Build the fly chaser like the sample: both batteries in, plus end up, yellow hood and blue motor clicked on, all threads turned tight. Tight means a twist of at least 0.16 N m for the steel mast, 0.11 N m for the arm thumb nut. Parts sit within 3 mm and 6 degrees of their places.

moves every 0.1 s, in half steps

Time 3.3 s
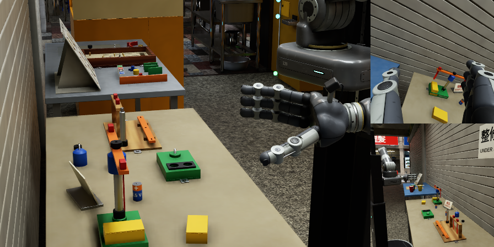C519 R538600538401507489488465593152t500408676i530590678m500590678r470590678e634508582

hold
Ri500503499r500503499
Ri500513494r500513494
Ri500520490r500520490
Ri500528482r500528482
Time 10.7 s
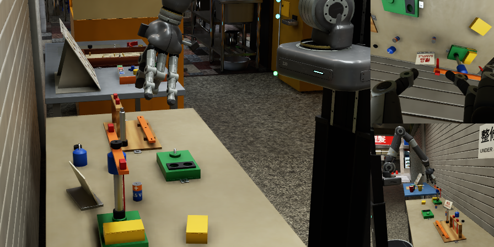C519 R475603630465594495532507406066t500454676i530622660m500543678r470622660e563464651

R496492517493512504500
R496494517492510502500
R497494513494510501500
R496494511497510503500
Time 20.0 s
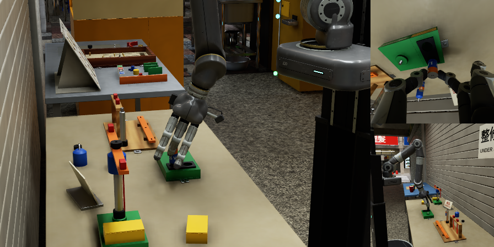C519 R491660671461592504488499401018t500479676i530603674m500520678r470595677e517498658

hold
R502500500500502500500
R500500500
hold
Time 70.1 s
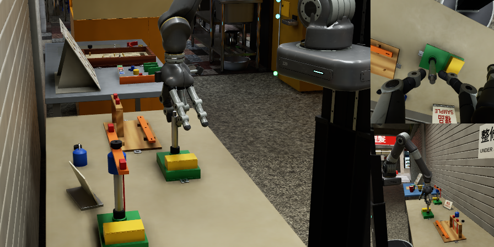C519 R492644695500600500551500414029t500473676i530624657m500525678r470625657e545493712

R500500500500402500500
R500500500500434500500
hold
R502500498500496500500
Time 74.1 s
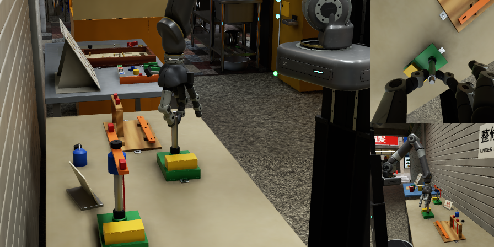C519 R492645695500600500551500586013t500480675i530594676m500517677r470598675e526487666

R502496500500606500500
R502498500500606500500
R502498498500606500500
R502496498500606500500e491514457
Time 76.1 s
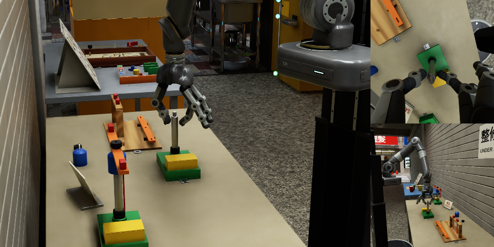C519 R492645695500600500598500481027t500473675i530606670m500524678r470609669e521492650

R500498500502396500500i500515490r500513490
R500498498500396500500t500500501i500512491r500512490e516482554
R500500500500396500500i500509493r500510492
R498500502500396500500
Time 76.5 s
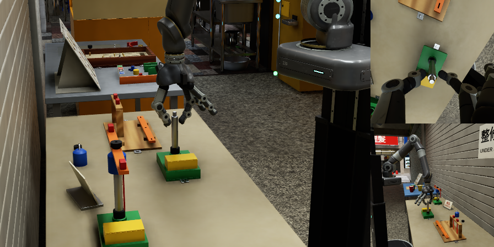C519 R492645695500600500581500558028t500473676i530621659m500525678r470623658e525488661

R500500500500396500500i500504497
R500500498500398500500
R502500500500398500500i500501499
R500500500500396500500
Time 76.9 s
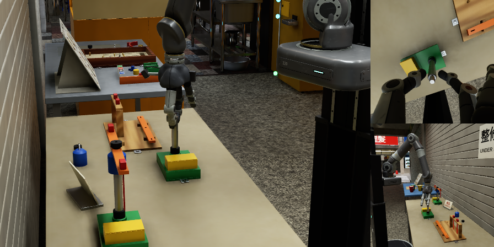C519 R492645695500600501524500597028t500473676i530624657m500525678r470624657e528486670

R500500500500396500500
R500498500500398500500
R502498500500398500500
R500500500500398500500
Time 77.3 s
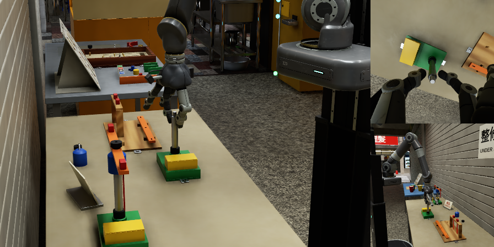C519 R492645695499600500438499579028t500473676i530624657m500525678r470624657e531486678

R500500500500396500500e516502544
R500500500500396498500
R500500502500398500500
R500500500500398500500
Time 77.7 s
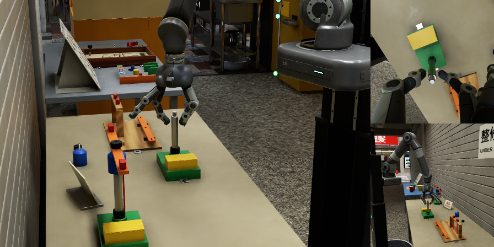C519 R492645695500600500402500519028t500473676i530624657m500525678r470624657e534486687

R502500500500398500500
R500500500500396500500
R500500500500396500500
R500500500500398500500
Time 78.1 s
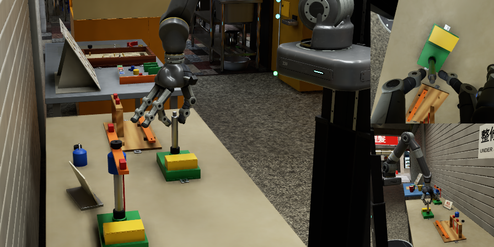C519 R492645695500600500424500435028t500473676i530624657m500525678r470624657e537487694

R500500500502398500500
R500500500502398500500
R500500500500396500500
R502500502500396500500e519514543
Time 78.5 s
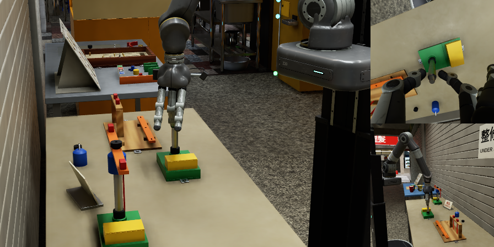C519 R492645695500600500495500400028t500473676i530624657m500525678r470624657e540489702

R500500502500398500500
R500500500500398500500
R500502498500396500500
R500502498500396500500
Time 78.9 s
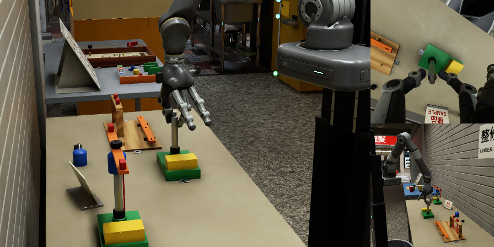C519 R492645695500600500561500421028t500473676i530624657m500525678r470624657e543492710

R500500500500398500500
R500500500500402500500
R500500500500432502500
R500500500500474500500
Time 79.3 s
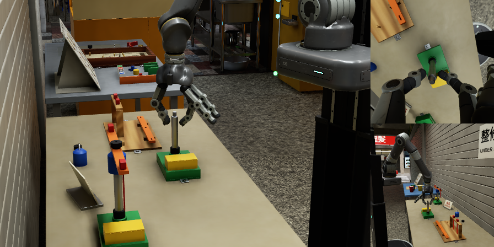C519 R492645695500600500598500479028t500473676i530624657m500525678r470624657e546495715

R500500498500496500500
hold
Rt500503500m500498500
Rt500506500m500495500
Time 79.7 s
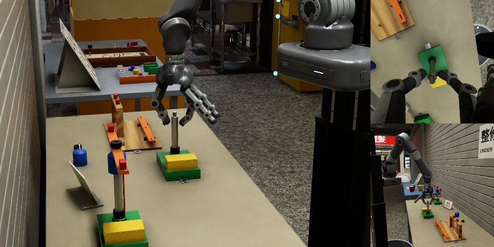C519 R492645695500600500598500479027t500474676i530624657m500524678r470624657e546495715

R500498500500502500500m500495500
R500500500500504500500t500506500m500495500
R500500500500504500500t500506500m500495500
Rt500501500m500495500
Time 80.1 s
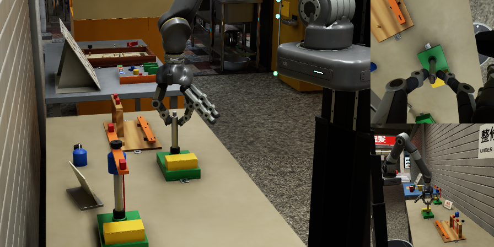C519 R492645695500600500597500477017t500480677i530624657m500520679r470624657e546494715

R502500500500502500500t500507497i500499502m500489496
R502500500500504500500t500517492i500495505m500474487r500496503
R500500500500506500500t500528486i500493506m500461478r500492506
R500500500500536500500t500528486i500491507m500461477r500493506e497498497
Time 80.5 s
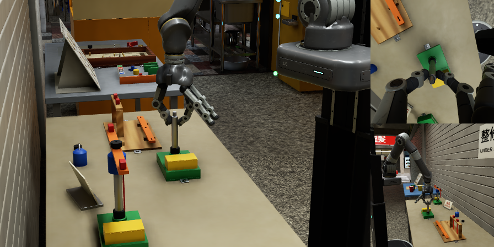C519 R492645695500600500596500470013t500481675i530619662m500517677r470619662e545494714

R500498500500576500500t500528486i500491507m500461477r500492506
R500498500500598500500i500492506m500461478r500492506
R500498500500602500500i500492505r500492506
R500498500500602500500i500492505r500492505
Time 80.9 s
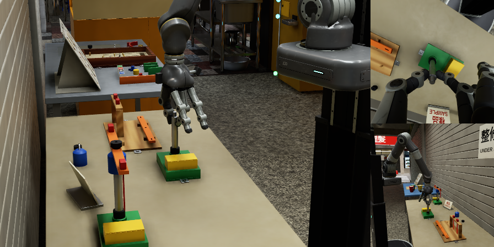C519 R492645695500600500551500414013t500481675i530609669m500517677r470611668e543492709

R500498500500602500500i500492505r500492505
R500498500500604500500i500492505r500492504
R502498500500604500500t500527487i500493504r500492504
R500498500500602500500e492490473
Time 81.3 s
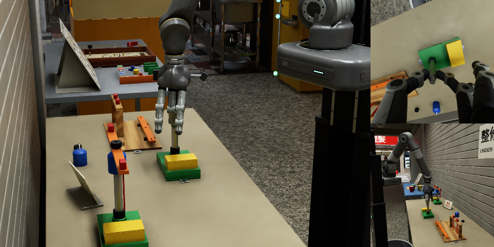C519 R492645695500600500474500404013t500481675i530601674m500517677r470601673e539489702

R500498500500602500500r500493503
R500498500500602500500
R500498500500602500500i500498501r500496502
R500498500500602500500
